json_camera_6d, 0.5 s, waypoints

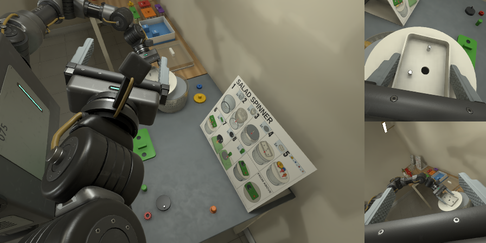R -91 -108 346, -2 -77 64, 96 17 24, 110. L -121 -192 936, 42 90 12, -85 44 -30, 83. Camera 818, -2 -59 -81
{"right": {"position": [-0.091, -0.108, 0.346], "rotation": [0.293, -0.617, -0.730, 0.956, 0.175, 0.235], "gripper": 0.110}, "left": {"position": [-0.121, -0.192, 0.936], "rotation": [0.323, -0.030, -0.946, -0.847, 0.437, -0.303], "gripper": 0.083}}

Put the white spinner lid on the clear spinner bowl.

{"right": {"position": [-0.092, -0.107, 0.346], "rotation": [0.292, -0.617, -0.731, 0.956, 0.174, 0.236], "gripper": 0.110}, "left": {"position": [-0.065, -0.203, 0.961], "rotation": [0.362, -0.046, -0.931, -0.805, 0.488, -0.337], "gripper": 0.073}}
